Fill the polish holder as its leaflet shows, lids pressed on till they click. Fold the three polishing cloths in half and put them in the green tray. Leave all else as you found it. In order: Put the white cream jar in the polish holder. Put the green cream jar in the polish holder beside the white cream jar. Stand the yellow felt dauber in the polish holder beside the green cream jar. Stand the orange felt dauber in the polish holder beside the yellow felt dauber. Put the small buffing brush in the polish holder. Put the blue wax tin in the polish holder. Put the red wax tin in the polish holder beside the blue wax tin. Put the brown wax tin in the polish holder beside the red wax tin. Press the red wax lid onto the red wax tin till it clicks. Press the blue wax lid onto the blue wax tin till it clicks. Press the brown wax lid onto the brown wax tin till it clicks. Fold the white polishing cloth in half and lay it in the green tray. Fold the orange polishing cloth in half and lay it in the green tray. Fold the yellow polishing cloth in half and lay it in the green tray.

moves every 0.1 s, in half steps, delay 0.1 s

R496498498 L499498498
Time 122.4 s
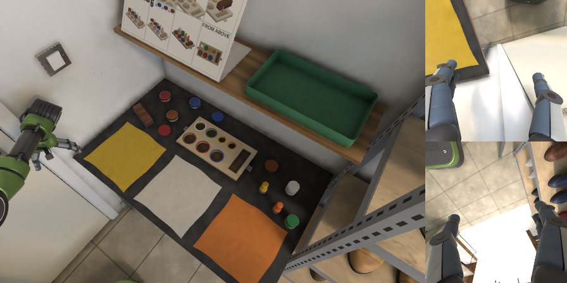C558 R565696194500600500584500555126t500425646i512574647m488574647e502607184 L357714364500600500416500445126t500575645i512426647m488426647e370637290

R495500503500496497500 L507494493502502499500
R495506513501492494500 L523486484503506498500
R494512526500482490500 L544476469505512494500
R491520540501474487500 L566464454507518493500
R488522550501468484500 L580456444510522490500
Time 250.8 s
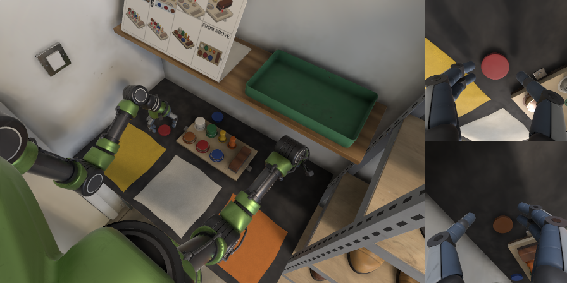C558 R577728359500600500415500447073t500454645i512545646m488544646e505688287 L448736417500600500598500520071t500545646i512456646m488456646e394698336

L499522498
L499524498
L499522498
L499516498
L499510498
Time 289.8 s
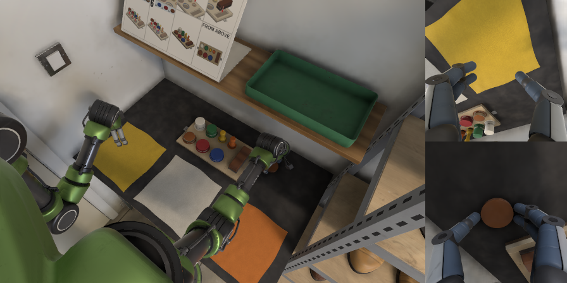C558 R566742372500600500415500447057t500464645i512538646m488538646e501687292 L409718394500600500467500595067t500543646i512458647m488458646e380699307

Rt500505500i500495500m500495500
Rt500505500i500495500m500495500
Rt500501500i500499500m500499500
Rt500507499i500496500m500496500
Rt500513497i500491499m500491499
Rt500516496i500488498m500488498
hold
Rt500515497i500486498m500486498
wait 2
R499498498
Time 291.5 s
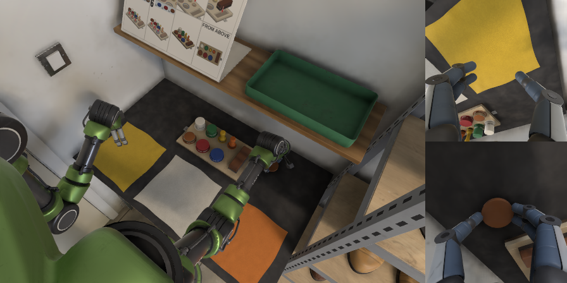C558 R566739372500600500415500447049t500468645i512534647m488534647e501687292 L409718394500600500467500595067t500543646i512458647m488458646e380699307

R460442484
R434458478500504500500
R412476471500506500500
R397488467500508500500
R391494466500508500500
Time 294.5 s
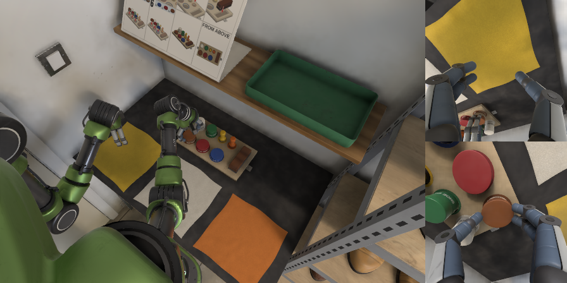C558 R478733404500600500413500451049t500468645i512534647m488534647e469681309 L409718394500600500467500595067t500543646i512458647m488458646e380699307

hold
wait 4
R502498496
hold
hold
R502498496
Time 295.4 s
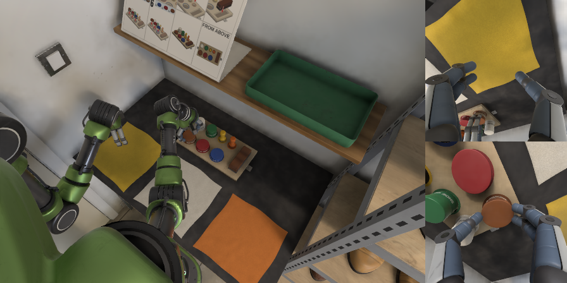C558 R477733404500600500413500451049t500468645i512534647m488534647e469681309 L409718394500600500467500595067t500543646i512458647m488458646e380699307

hold
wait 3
R502502499
hold
R502504499
R499504498
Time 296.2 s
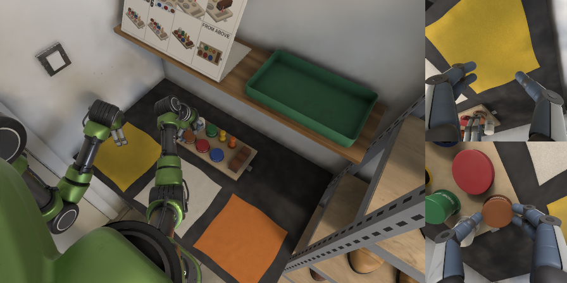C558 R478733404500600500413500451049t500468645i512534647m488534647e469681309 L409718394500600500467500595067t500543646i512458647m488458646e380699307

R499506498
hold
R500508497
R500508497
R500510497
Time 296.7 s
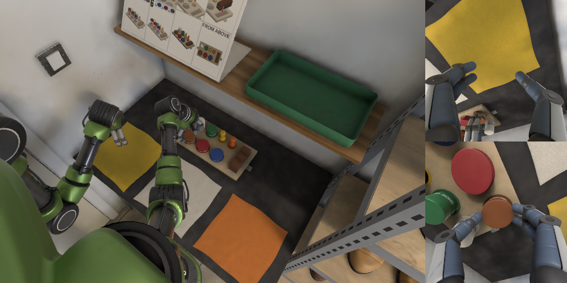C558 R478734404500600500413500450049t500468645i512534647m488534646e469681310 L409718394500600500467500595067t500543646i512458647m488458646e380699307

hold
hold
hold
R499504496
R498500497
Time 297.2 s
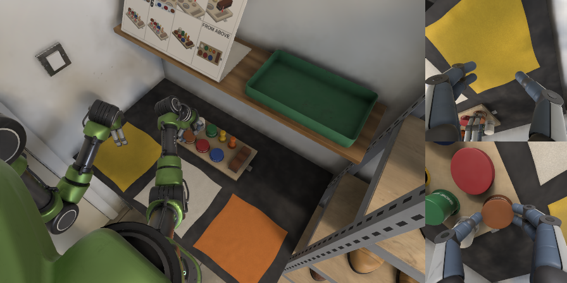C558 R478734404499600500413499450049t500468645i512534646m488534646e470681310 L409718394500600500467500595067t500543646i512458647m488458646e380699307

R498498497
R499496498
hold
R499498498
R499500498
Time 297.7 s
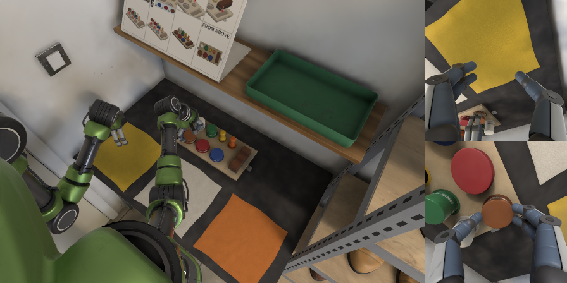C558 R478734404500600500413500451049t500468645i512534647m488534647e469681310 L409718394500600500467500595067t500543646i512458647m488458646e380699307

R499502498
R499502498
R500504497
hold
R500502497
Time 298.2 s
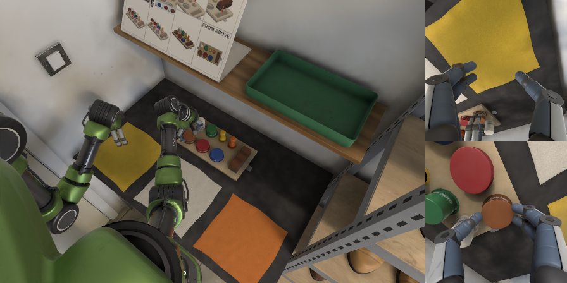C558 R477734405500600500413500450049t500468645i512534647m488534647e469681310 L409718394500600500467500595067t500543646i512458647m488458646e380699307

hold
hold
R500498497499500498500
R499494498497500495500
R499490498494500492500
R497490500493500490500
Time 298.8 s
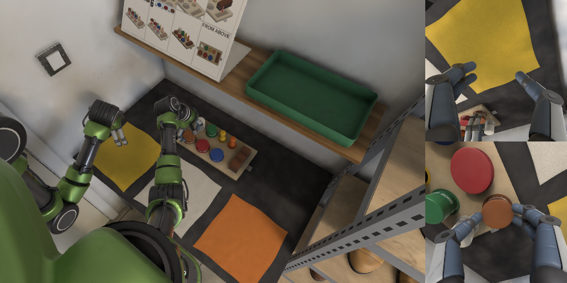C558 R477734405501600499413500450049t500468645i512534647m488534647e469680310 L409718394500600500467500595067t500543646i512458647m488458646e380699307

R497492500493500490500
R496496498494500492500
hold
hold
hold
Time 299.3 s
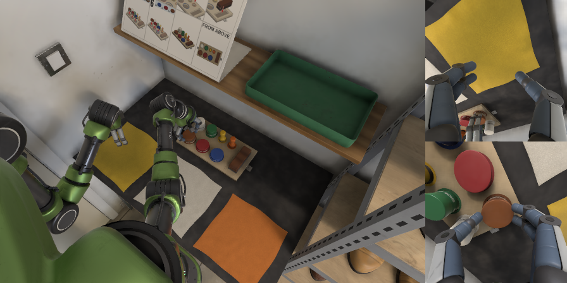C558 R477733405507600495413503450049t500468645i512534647m488534647e467678313 L409718394500600500467500595067t500543646i512458647m488458646e380699307

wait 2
R502500499
hold
R502500499
hold
R500500497
R502500496
hold
R502498496503500500500
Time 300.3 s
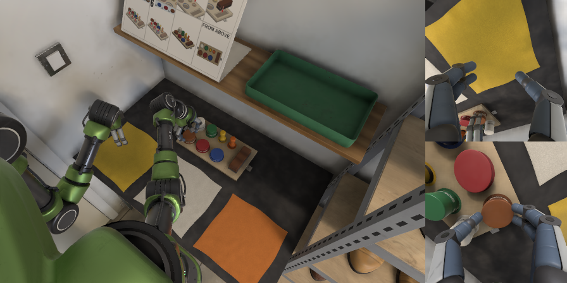C558 R477733405507600495413503450049t500468645i512534647m488534647e467678313 L409718394500600500467500595067t500543646i512458647m488458646e380699307

R502498496506500501500
R501500494507500503500
R502500496508500504500
R502502496
R500502497
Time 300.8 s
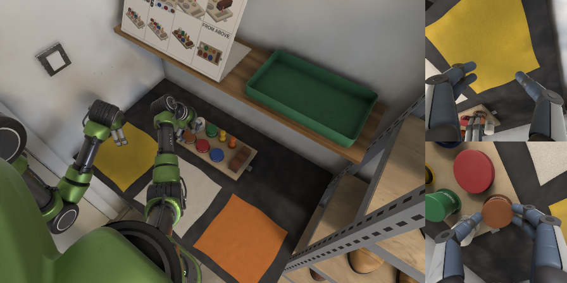C558 R477733405505600498413504450049t500468645i512534647m488534647e468680311 L409718394500600500467500595067t500543646i512458647m488458646e380699307

R500502497
R500502497
hold
hold
hold
R500500497t500518495i500485497m500485497
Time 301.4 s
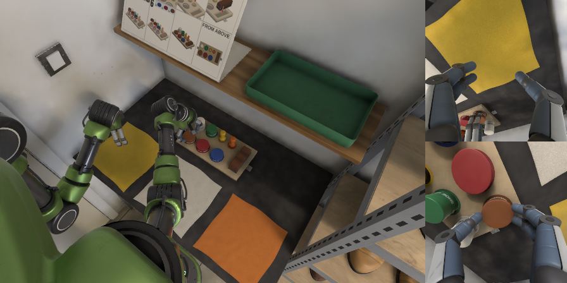C558 R477734404505600499413504450049t500468645i512534647m488534647e468680310 L409718394500600500467500595067t500543646i512458647m488458646e380699307

R500502497t500525492i500480495m500480495
R500504497t500526492i500479495m500479495
R500504497m500478494
R500504497i500478494
R500504497
R500506497
